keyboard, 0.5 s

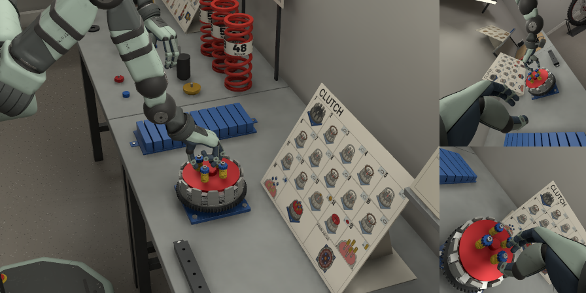R -44 921 1263, 1 100 0, 95 -1 31, 28, tips 13 19 104, 20 59 105, 5 59 105, -8 34 56. L -152 801 1534, 4 97 -26, -76 20 62, 29, tips 13 -18 105, 20 -60 105, 5 -60 106, -8 -34 55. Base. Camera 1054, -1 57 82, 100 1 0

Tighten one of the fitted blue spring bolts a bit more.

R> f15 q1 x1 L> w1 x1
